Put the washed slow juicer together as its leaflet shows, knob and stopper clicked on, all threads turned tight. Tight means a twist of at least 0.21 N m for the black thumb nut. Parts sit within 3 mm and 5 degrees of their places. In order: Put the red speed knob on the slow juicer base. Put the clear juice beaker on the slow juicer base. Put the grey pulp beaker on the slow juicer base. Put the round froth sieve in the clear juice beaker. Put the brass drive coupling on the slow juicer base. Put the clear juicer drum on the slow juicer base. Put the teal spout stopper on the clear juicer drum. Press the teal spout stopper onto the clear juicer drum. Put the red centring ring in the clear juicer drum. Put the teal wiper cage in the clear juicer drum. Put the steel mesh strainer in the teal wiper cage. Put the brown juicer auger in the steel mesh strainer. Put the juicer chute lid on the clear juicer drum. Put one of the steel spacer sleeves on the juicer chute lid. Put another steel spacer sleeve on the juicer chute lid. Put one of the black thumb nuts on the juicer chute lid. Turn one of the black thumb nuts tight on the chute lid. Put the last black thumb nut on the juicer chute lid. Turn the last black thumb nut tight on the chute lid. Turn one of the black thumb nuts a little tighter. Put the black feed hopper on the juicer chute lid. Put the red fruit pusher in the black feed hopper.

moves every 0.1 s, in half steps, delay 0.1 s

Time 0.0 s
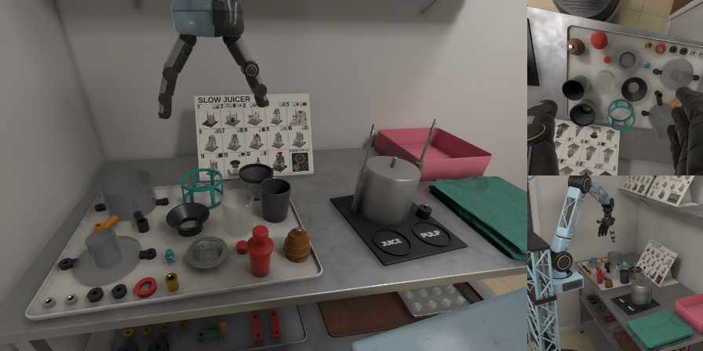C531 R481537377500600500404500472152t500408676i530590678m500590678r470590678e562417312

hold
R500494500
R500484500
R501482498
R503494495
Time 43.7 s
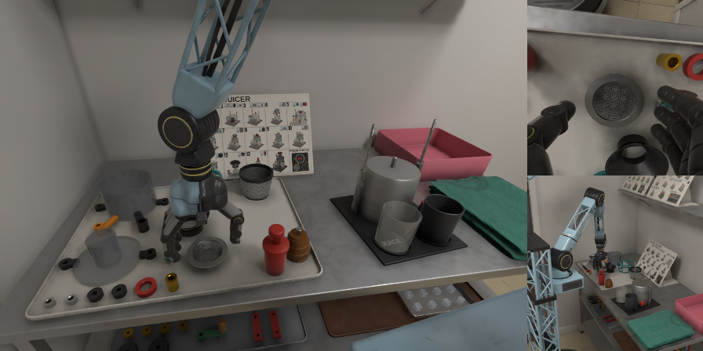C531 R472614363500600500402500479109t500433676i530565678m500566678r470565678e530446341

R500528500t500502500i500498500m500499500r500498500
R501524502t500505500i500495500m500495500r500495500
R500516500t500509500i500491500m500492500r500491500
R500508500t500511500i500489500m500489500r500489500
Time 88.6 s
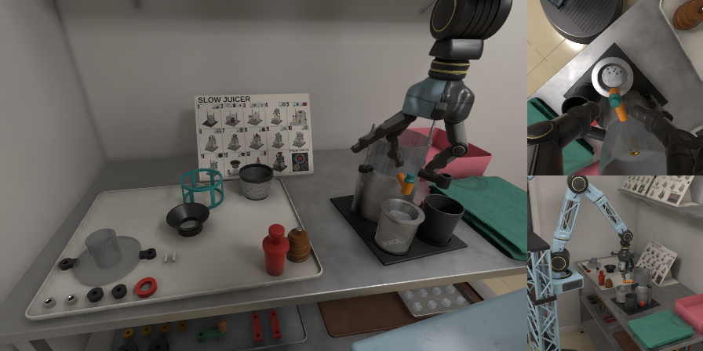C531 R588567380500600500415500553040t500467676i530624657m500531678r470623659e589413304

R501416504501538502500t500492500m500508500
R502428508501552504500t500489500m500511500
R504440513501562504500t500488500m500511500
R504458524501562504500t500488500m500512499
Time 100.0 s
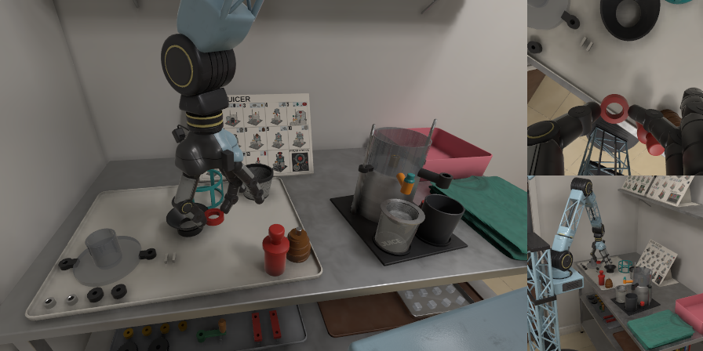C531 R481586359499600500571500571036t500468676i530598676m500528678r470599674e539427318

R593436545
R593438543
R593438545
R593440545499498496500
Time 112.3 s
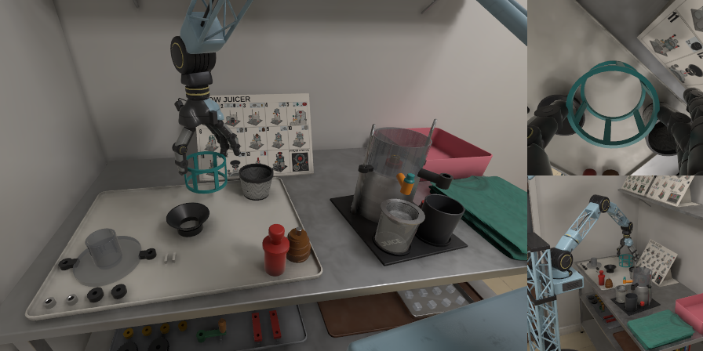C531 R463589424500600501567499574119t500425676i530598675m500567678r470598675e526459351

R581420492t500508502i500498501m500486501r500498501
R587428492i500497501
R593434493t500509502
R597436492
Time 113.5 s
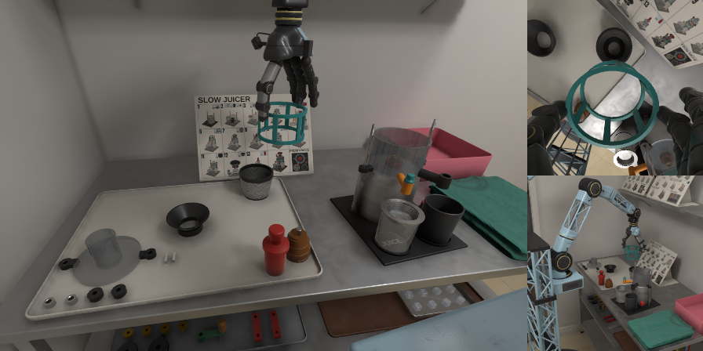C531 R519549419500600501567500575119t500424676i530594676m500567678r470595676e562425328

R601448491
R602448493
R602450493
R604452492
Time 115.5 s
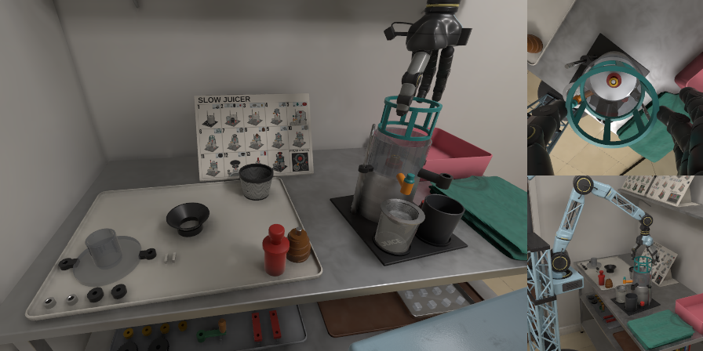C531 R594544412500600500567500574119t500424676i530594676m500567678r470595676e586416313

R498510499502500499500
R496522499503500497500
R496532499
R498538501
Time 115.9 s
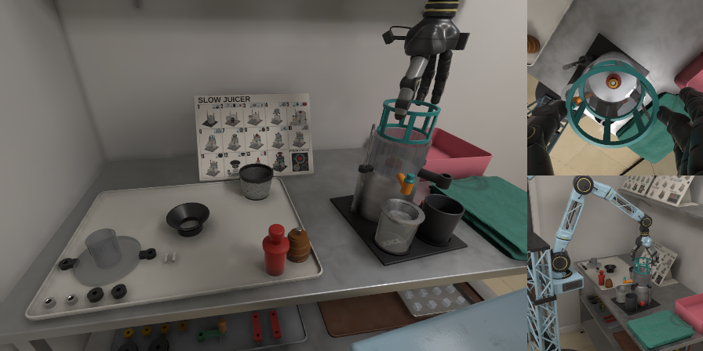C531 R594547412501600501567498574119t500424676i530594676m500567678r470595676e586416313

R502546499
R502550499
R500550500
R499546498
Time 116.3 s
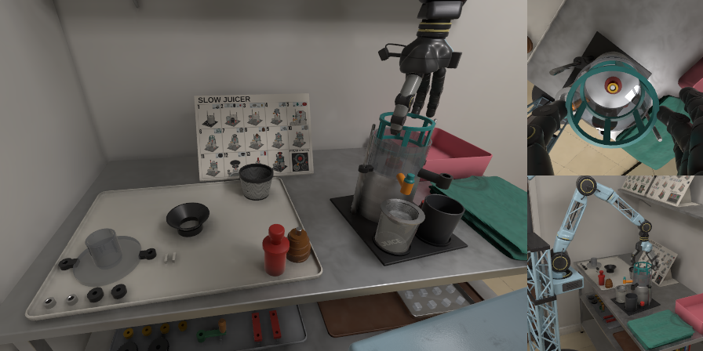C531 R594556412502600501567498574119t500424676i530594676m500567678r470595676e586418317

R500534500
R500522500
R500510500
hold
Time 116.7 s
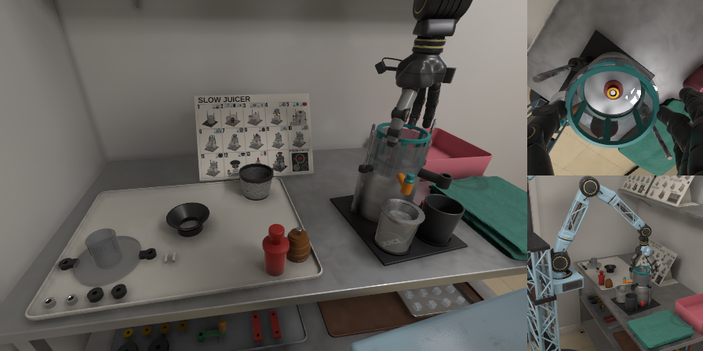C531 R594562412502600501567498574119t500424676i530594676m500567678r470595676e586420322

hold
hold
hold
R502500499
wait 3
R502502501
hold
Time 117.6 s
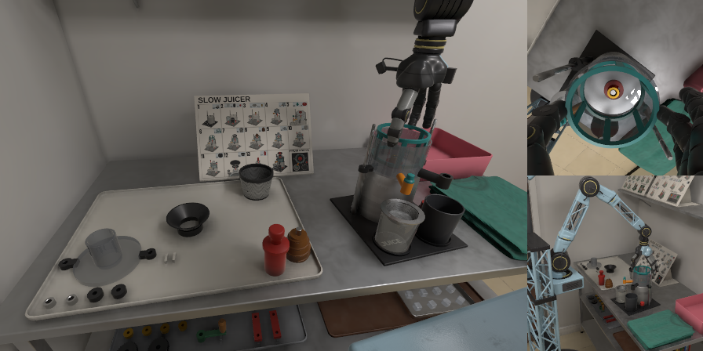C531 R594562412501600501567498574119t500424676i530594676m500567678r470595676e586420322

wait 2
Rt500505501m500494501
Rt500500499m500500501
Rt500499500m500501500
hold
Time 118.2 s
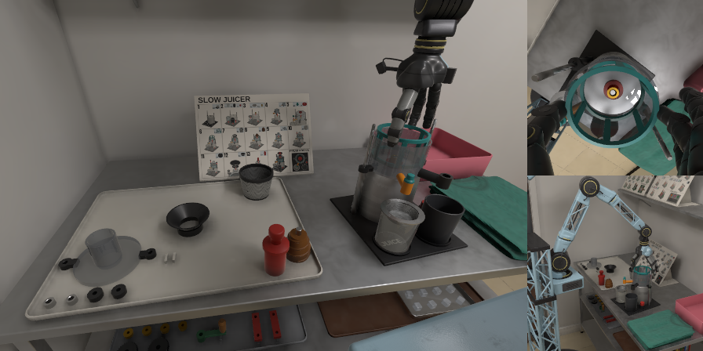C531 R594562412501600501567499574121t500424676i530594676m500568679r470595676e586420322

Rt500499501m500501500
Rt500499501m500501500
Rt500497501m500503500
Rm500502500
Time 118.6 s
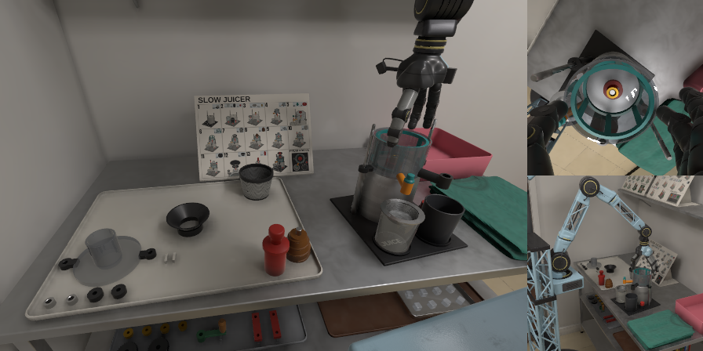C531 R594562412501600501567498574124t500422676i530594676m500569679r470595676e586420322

Rt500497501
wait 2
Rt500501500
hold
Rt500502500
Rt500502500
R502498501
R504488505t500502500
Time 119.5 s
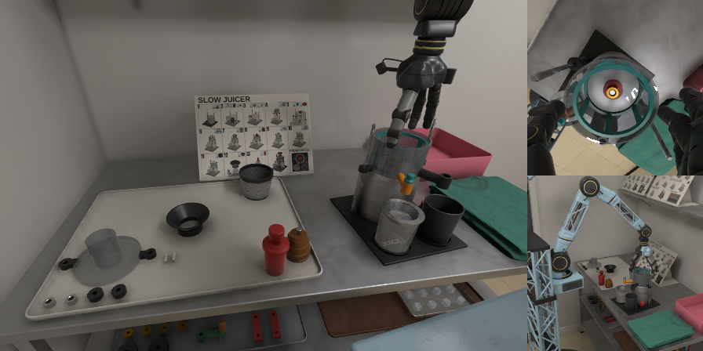C531 R594563412502600501567498574129t500418677i530594676m500571679r470595676e586420322

R504476515e510498497
R510472537i500502499r500502499
R516476558499500502500t500498500i500515492m500505500r500515492
R518492564497500503500i500517491m500507499r500517491
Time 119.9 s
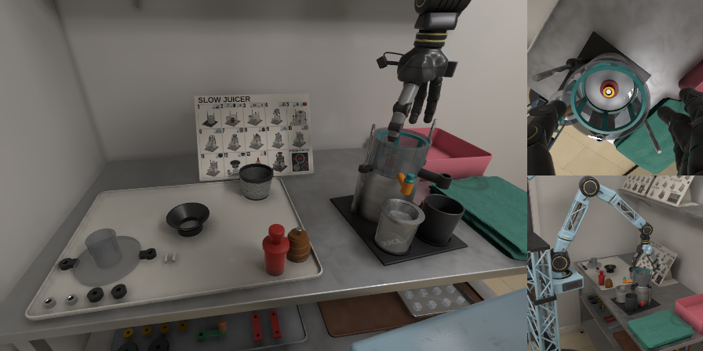C531 R595559415502600502567498574127t500420677i530594676m500571679r470595676e587420322

R513508554t500498499i500517490r500516490
R509520533i500515489r500515489
R504522513t500501499i500513490m500501500r500513490
Ri500510492
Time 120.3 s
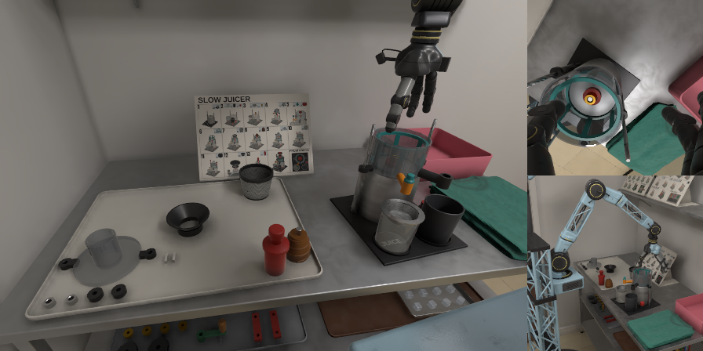C531 R598559426500600500567500574135t500418676i530614665m500577678r470615665e589424331

R500504500t500502500
R500500500
Rr500501499
hold
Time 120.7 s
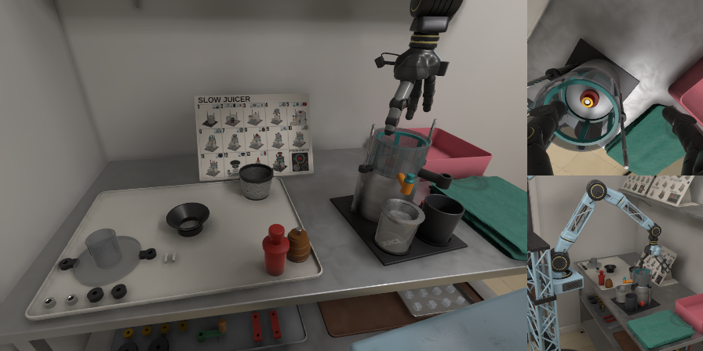C531 R598561426500600500567500574134t500420676i530624657m500577678r470624658e589425332

R499504498
R497516497
R495528497
R498536499
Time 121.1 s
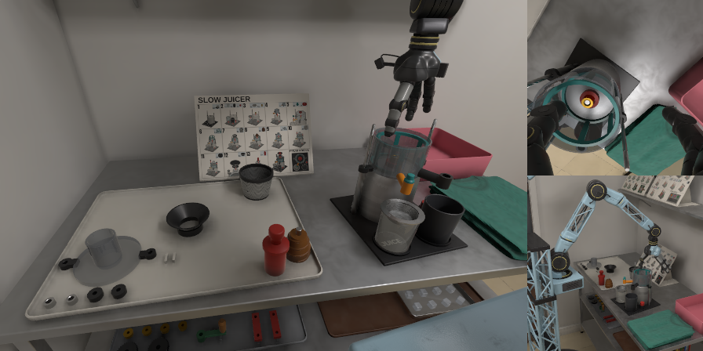C531 R598562426500600500567500574134t500420676i530624657m500577678r470624657e589425333

R496532499
R491522498
R491506498501500502500
R498494499
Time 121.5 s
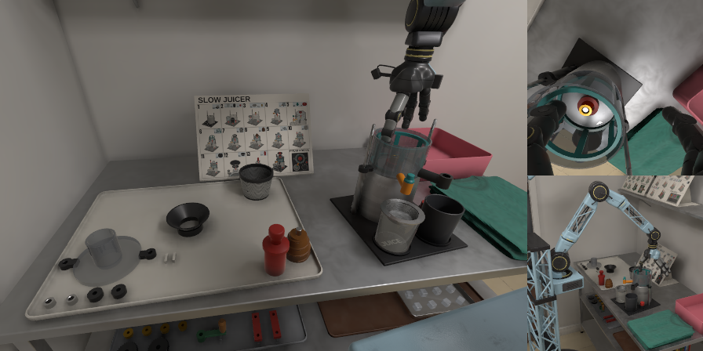C531 R597569426500600500567500574134t500420676i530624657m500577678r470624657e588427336

R502484499
R502472499
R500466500
R500470500
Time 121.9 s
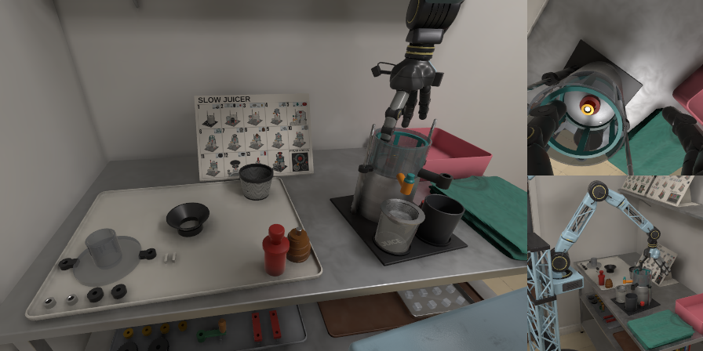C531 R597566426500600500567500574134t500420676i530624657m500577678r470624657e588426334

R500480500
hold
hold
hold
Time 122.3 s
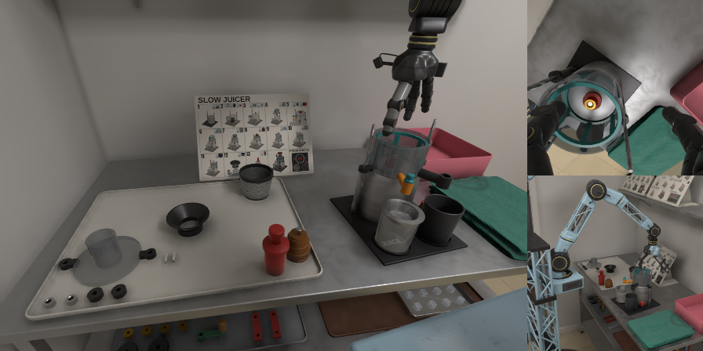C531 R597561426500600500567500574134t500420676i530624657m500577678r470624657e588425332

hold
R500488500
R496476501
R482478509
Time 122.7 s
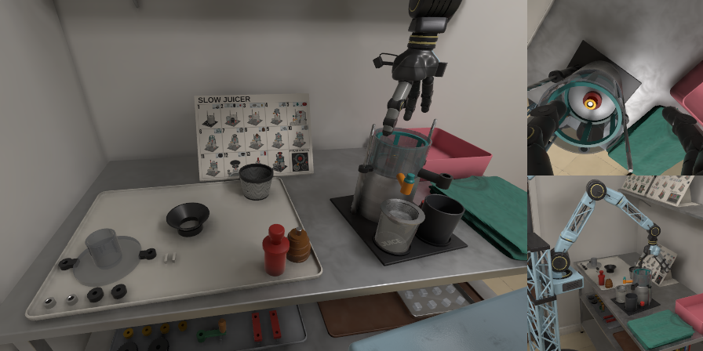C531 R597561426500600500567500574134t500420676i530624657m500577678r470624657e588424331

R462492519t500502500m500498500
R437510534t500503500m500499500
R415522544t500503501i500499501m500494501r500499501
R401528546t500500499i500501500m500498500r500501500
